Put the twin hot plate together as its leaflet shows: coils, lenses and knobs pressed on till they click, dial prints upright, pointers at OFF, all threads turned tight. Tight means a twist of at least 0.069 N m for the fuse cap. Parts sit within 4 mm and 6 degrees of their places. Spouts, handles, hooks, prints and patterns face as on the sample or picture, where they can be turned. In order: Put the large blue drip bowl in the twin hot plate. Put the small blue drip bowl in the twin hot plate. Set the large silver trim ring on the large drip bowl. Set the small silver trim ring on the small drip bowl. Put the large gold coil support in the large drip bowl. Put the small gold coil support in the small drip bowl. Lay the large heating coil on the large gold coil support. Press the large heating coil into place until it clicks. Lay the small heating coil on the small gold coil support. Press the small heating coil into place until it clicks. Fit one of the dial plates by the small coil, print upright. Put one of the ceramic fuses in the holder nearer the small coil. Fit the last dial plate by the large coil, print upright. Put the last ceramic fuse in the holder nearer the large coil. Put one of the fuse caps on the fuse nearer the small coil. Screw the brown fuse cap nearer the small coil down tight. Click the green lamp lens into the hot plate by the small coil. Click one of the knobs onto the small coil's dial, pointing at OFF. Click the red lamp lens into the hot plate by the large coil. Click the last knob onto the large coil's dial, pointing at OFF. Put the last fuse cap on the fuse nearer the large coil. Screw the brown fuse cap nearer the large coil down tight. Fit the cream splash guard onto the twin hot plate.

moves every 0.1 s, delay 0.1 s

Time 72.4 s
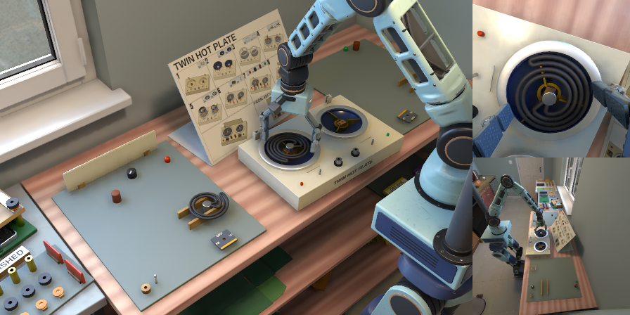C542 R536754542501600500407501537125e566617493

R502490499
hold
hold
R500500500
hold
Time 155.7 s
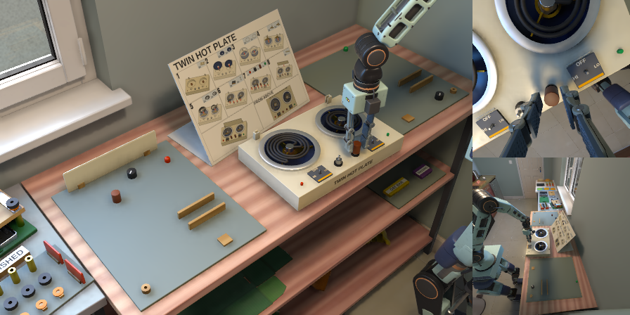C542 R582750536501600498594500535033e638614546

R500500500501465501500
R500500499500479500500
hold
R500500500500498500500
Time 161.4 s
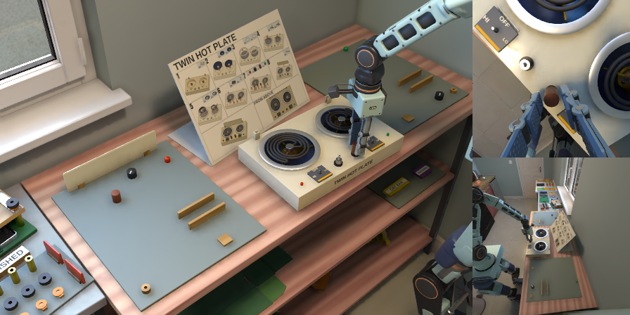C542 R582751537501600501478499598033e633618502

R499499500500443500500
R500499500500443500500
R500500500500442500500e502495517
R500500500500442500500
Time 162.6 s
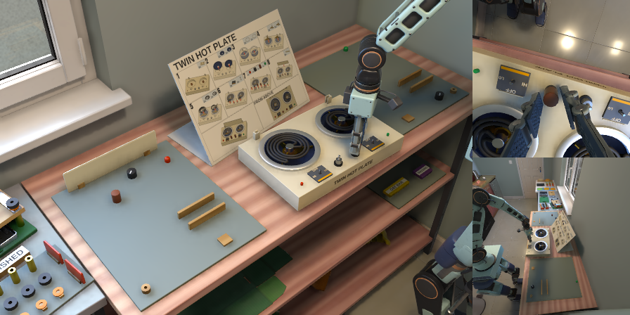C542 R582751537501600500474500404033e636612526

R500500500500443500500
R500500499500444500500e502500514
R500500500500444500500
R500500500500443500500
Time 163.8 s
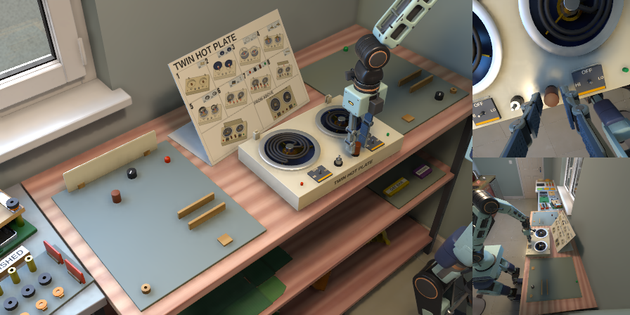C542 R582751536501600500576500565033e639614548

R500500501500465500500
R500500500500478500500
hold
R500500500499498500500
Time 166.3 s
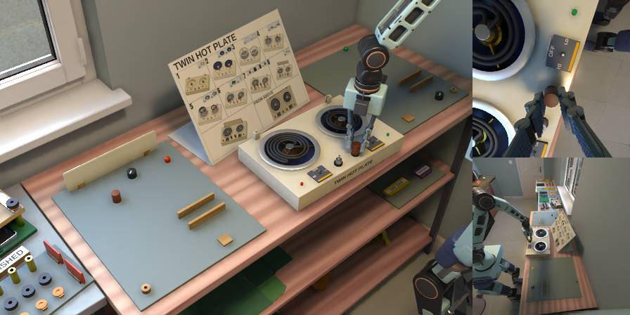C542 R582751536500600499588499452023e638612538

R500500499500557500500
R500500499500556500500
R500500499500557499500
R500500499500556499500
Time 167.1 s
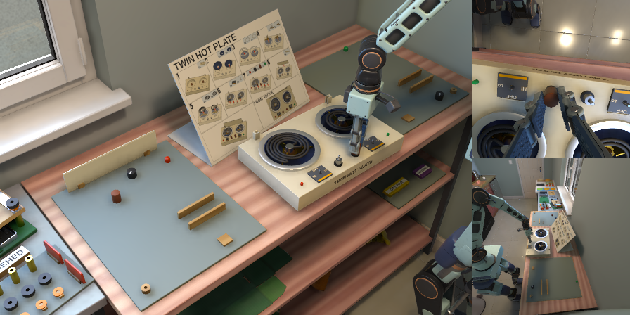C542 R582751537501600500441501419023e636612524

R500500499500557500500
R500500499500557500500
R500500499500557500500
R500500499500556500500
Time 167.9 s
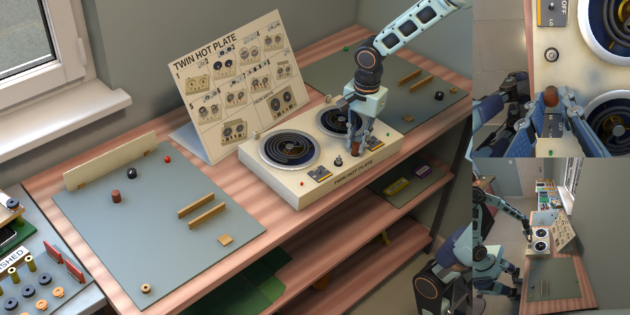C542 R582751537501600500427501568023e634616508

R500500499500557500500
R500500499500556500500
R500500499500548500500
R500500499500536500500
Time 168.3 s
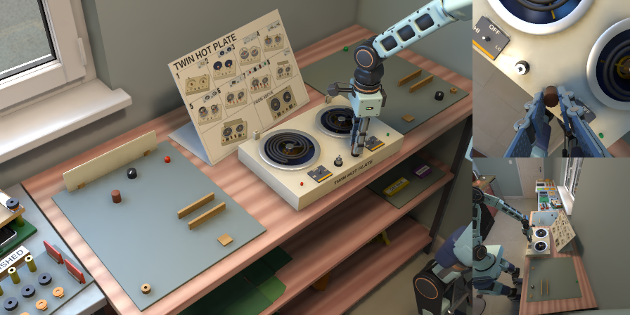C542 R582751537501600500501500600023e632620499

R500500499500522500500
hold
R500500499500502500500
hold
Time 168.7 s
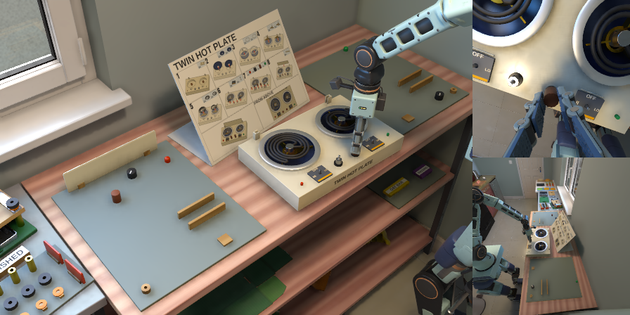C542 R582751537501600500529499596023e632622495

hold
R500500499500499500510
hold
hold
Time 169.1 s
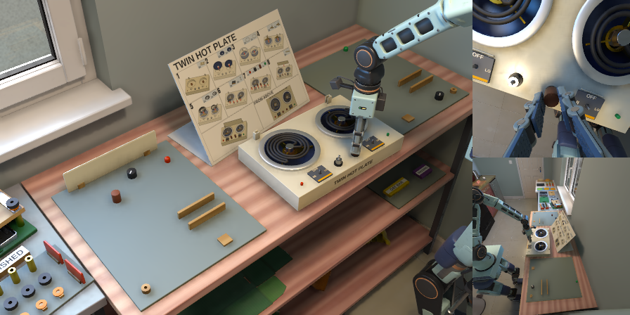C542 R582751537501600501529499596023e632622495

R500500501
R500500501500494500500
R500500500500484500500
R501500500500470500500e501496509
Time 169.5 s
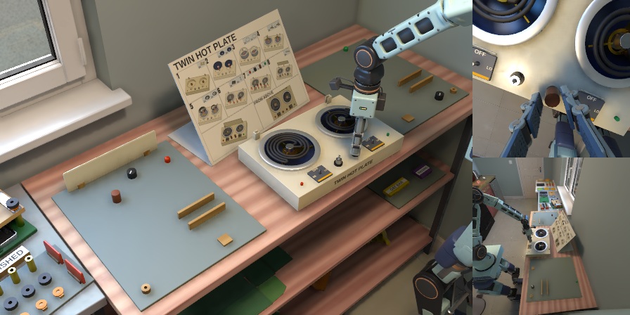C542 R582751537500600500522499597033e632622495

R501500501500455500500
R500500501500446500500
R500500500500444500500
R500499500500442500500
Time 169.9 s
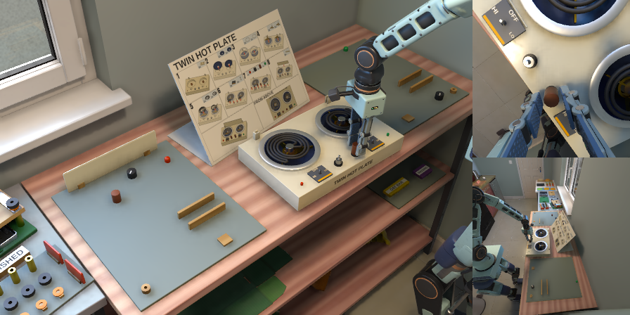C542 R582751537501600500456500590033e633619501

R500499500500442500500
R500500500500443500500
R500500500500443500500
R500500500500451500500
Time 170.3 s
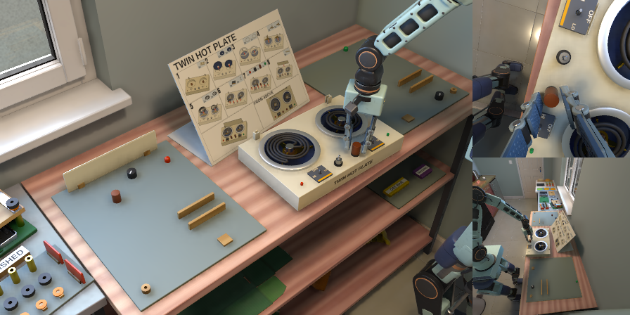C542 R582751537501600501406500534033e634615511

R500500500499463500500
R500500500499477500500
R499500500500491500500
hold
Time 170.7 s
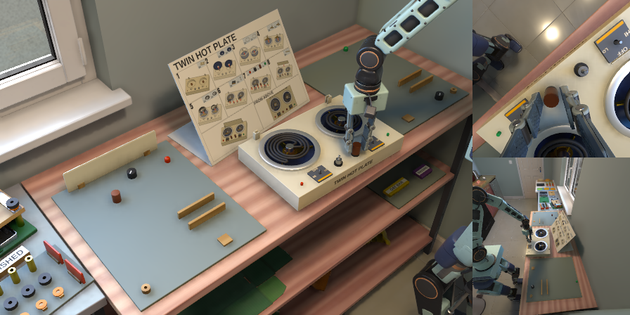C542 R582751537500600500403500477033e635614517

R500500500
hold
hold
R500500500500500500486
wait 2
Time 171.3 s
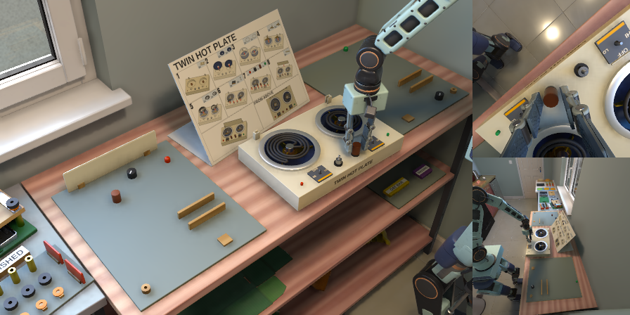C542 R582751537501600500403501477032e635614517

hold
hold
hold
R500500500500502500495
R500500500500510500500
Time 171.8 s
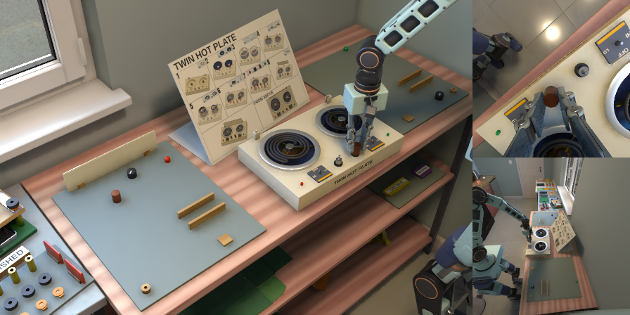C542 R582751537501600500403501477023e635614517

R500500500500521500500
R500500500500537500500e498504484
R500500500500549500500
R500500500500554500500
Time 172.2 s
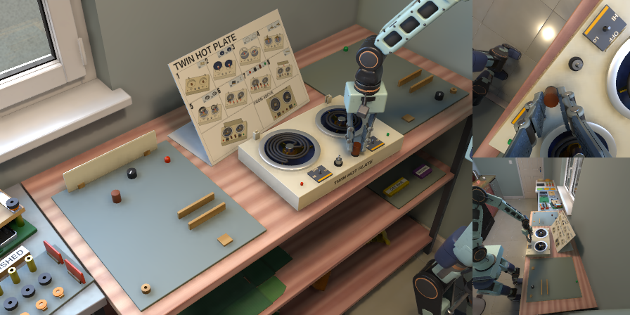C542 R582751537501600500400501508023e634615513

R500500500500552500500
R500500500500544500500
R500500500500532500500
R500500500500517500494
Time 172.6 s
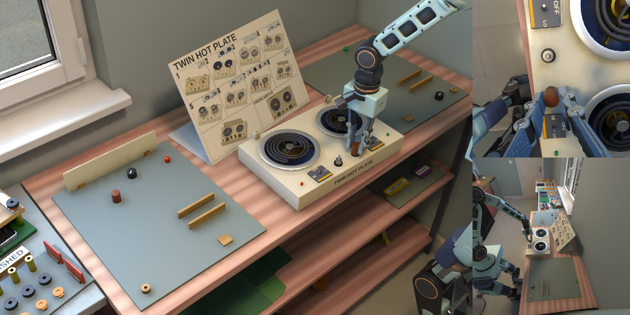C542 R582751537501600500431500572023e633617506

hold
hold
R500500499500502500500
hold
hold
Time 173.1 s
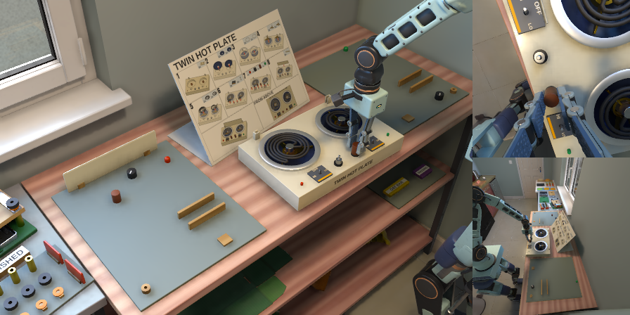C542 R582751537501600500441500581023e633617505

R500500500500502500510
R500500500500502500508
hold
hold
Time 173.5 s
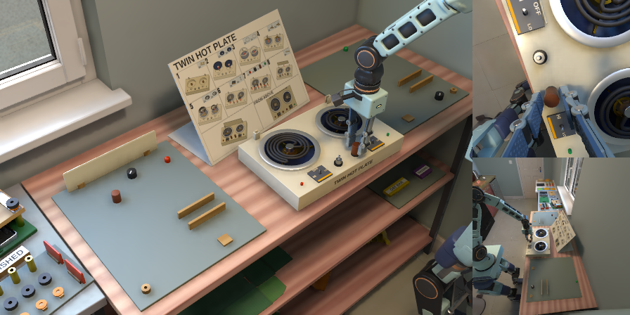C542 R582751537501600500442500581031e633617505

R500495500
R501486500
R502481511500496500500
R504485531501490499500
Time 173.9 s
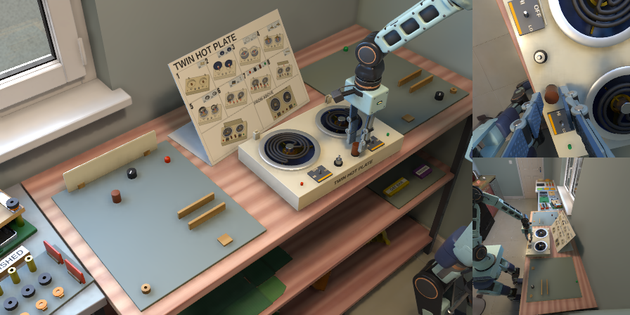C542 R582747537501600500442500581031e635616504

R504492547502486498500
R505498554502484498500
R506501556502484498500
R507502557502483498500
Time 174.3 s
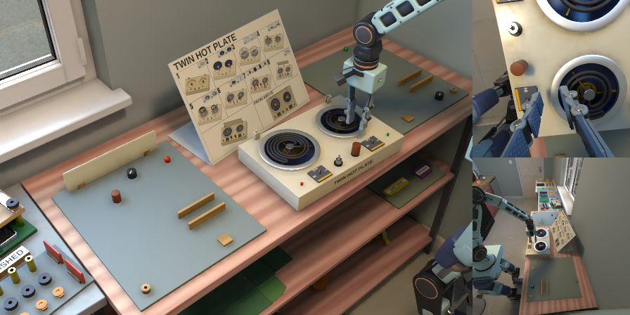C542 R584744557503600503426500567031e634615513

R506502557502483498500
R506502557503483499500
R506502556503483499500
R506502556503483499500
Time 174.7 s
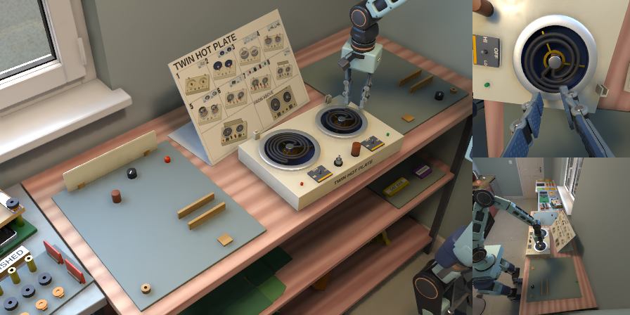C542 R587745582504600506411501546031e630617527

R506502556503483499500e493509528
R506502557503483500500
R506502556503483500500
R506502557504483500500
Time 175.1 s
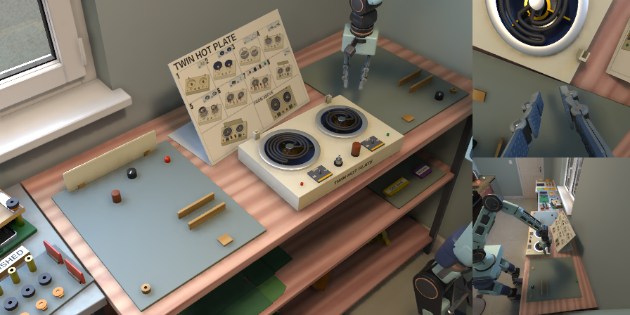C542 R590746606503599510403501523031e627621540

R506501557504483500500
R506501556503483500500
R506501555503483501500
R506502557503483501500
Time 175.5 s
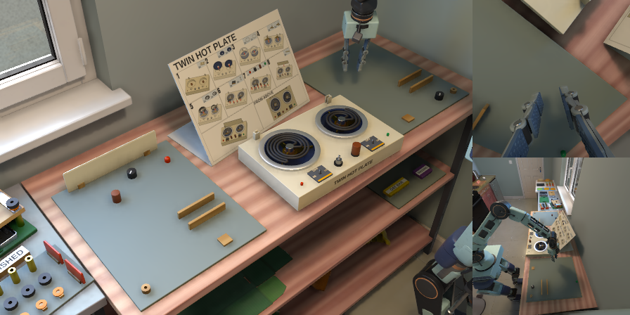C542 R593747630501599515400501497031e627626555

R506502558504483501500
R505502556504483501500
R506501555503483501500
R506502555503483502500
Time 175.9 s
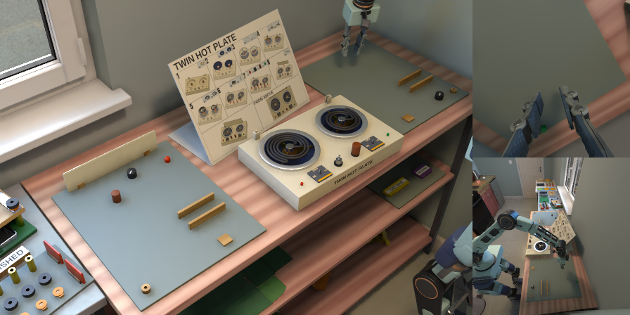C542 R595748655495598518404501472031e632633572

R506502557503483502500
R506502557503483502500
R505503554503484502500
R505506552503484502500
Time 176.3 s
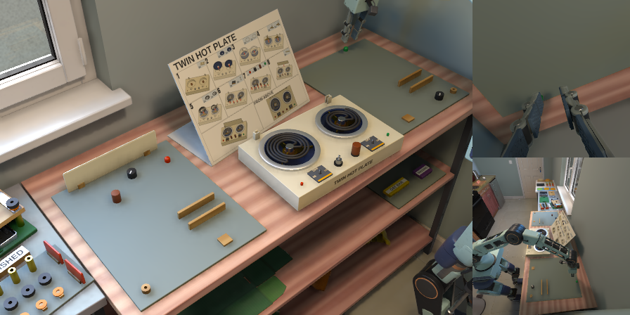C542 R598749676490598519413500451031e639645589

R503512539502488502500
R501518520
R499515505
R498507500
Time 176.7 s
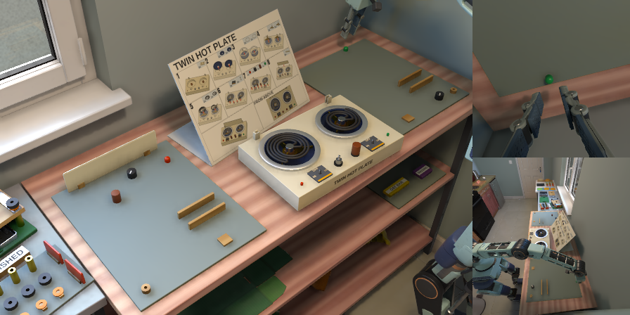C542 R600754692484597518422499437031e645663601

R499501499501499500500
hold
hold
R500509500500501501497
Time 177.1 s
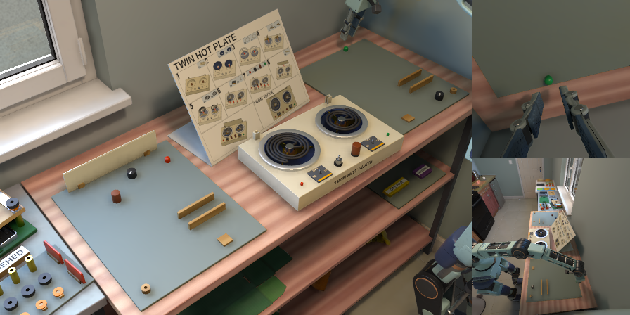C542 R599756692484597519423500437031e645663601

R501517501
R501524500
R500524500501500500500
R500520500
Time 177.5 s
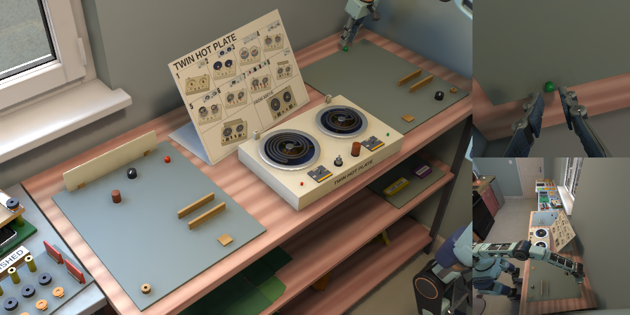C542 R600764692483597519422499437028e645666602

R500513500
R500506500
hold
hold
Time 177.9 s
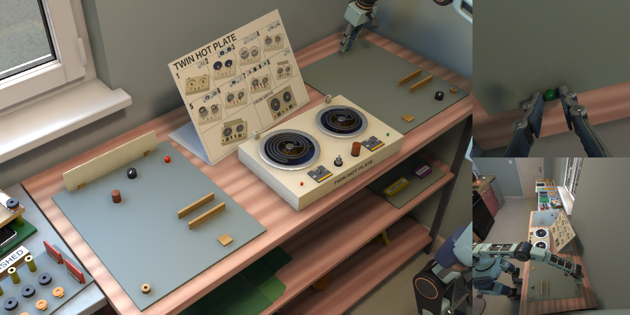C542 R600768692484597520422500437028e644669603

hold
R500500501500500500472
hold
hold
hold
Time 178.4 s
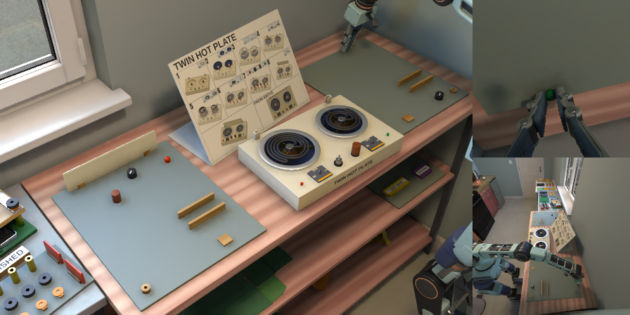C542 R600769692484597520422500437017e644669603

hold
hold
R500496500
R500488499
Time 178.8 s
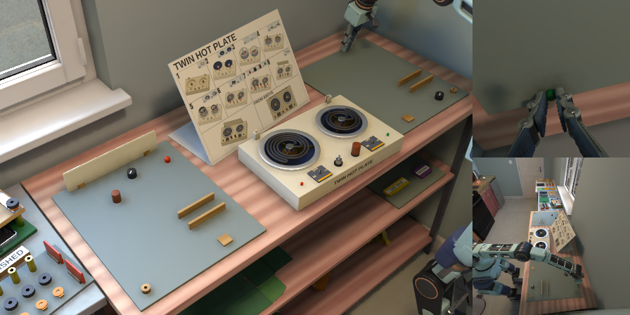C542 R600768692484597520422500437016e644669603

R500482491500501500500
R501480477500504500500
R502482462500506500500e489449473
R504487450499508499500
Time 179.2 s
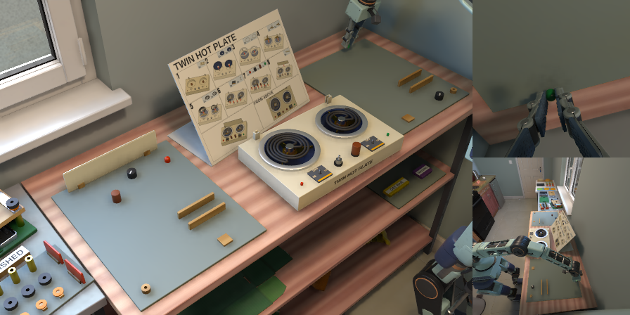C542 R600761686484596521420500440016e644659599

R504492445499509499500
R504495444499509499500
R505495443499509499500
R504494443499509499500
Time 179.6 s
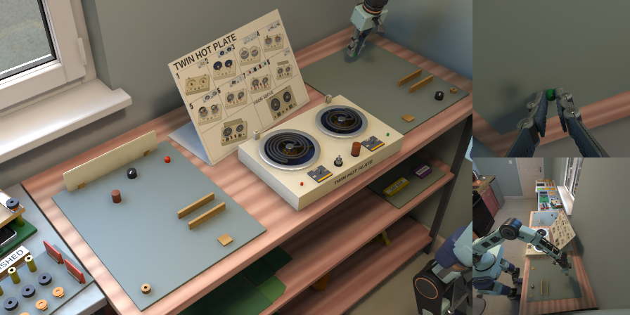C542 R601757663487596523413500451016e639638584

R504494445499509499500
R504495445498509499500
R504495445499509500500
R504494445499510500500
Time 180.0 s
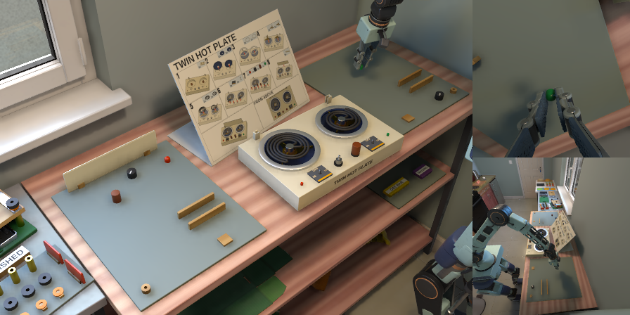C542 R603754639490596525407500463016e637625567

R504494443499510499500
R503494445499509499500
R503494444499509499500
R504494445499509499500
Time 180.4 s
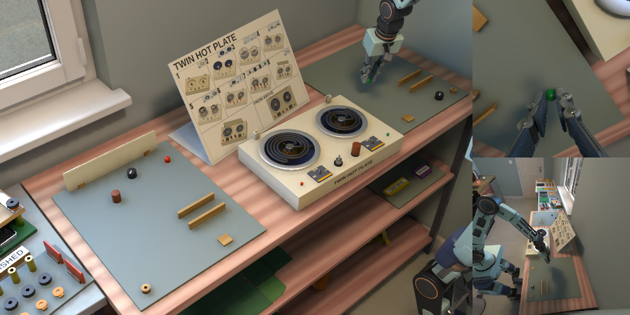C542 R604751615494596526403500477016e636617549

R504494445499509499500
R503494445500509499500
R503494445500509500500
R503495444500509500500e510496450
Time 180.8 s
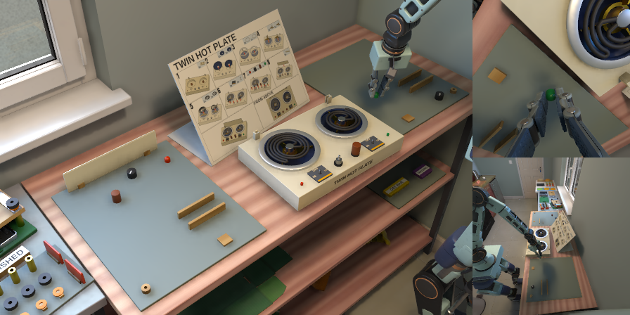C542 R606748591497596527400500490016e637612529

R503494445499509499500e512498452
R503494444499509499500e516499453
R503497448500508500500e516500460
R503502453500508500500
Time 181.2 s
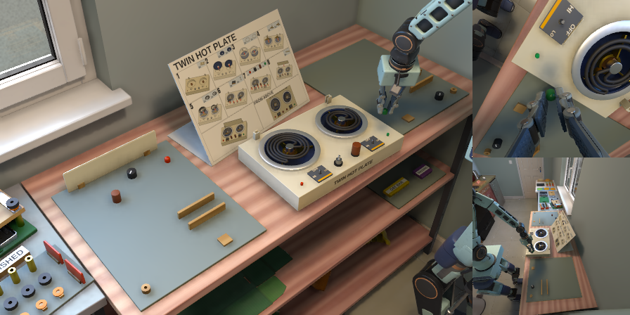C542 R607745567501596527400500504016e643610508

R502508467499505499500
R500514484
R500513497499501500500
R499507500
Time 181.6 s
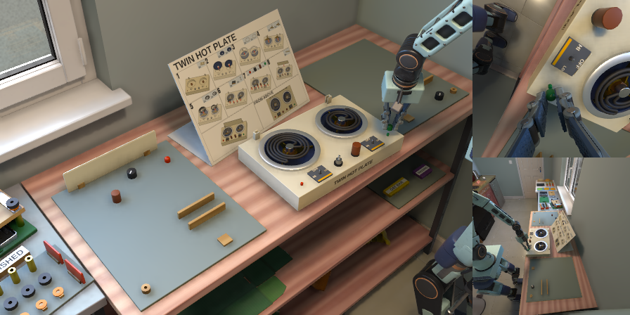C542 R608749556503596527401500510016e644612498

hold
R500500500
hold
R500502500
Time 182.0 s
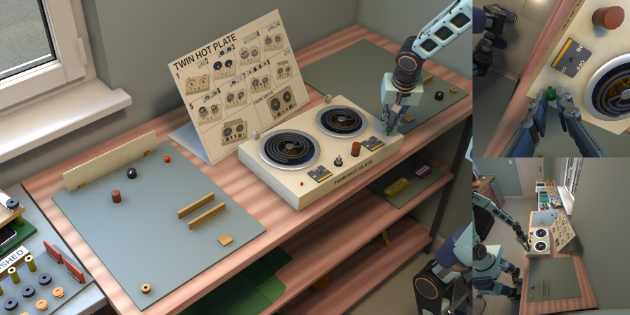C542 R608750556503596527401500511016e643613498

R500506500
R500508501
R500508501
R500508500500500500500
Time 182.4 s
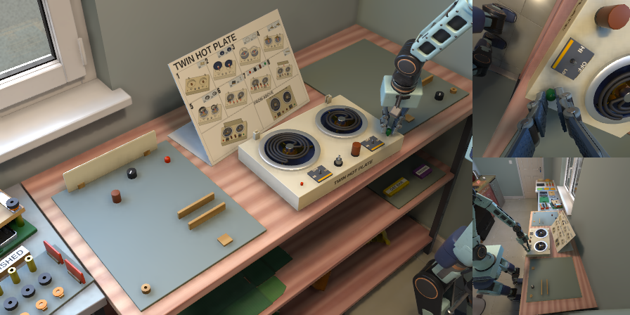C542 R608752556503596527401500511016e641614499

R500509500
R500510500
R500514500
R500516500
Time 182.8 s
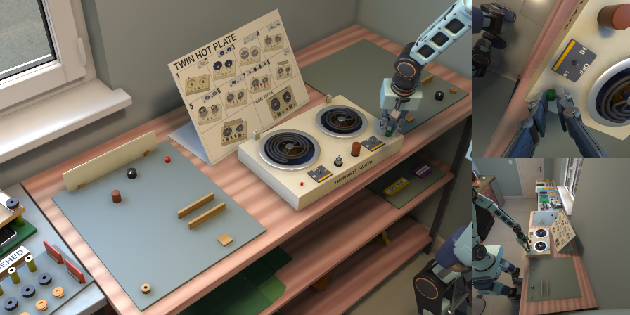C542 R608754556503596527401500511016e639615499

R500516500
hold
hold
R500511500
R500507500
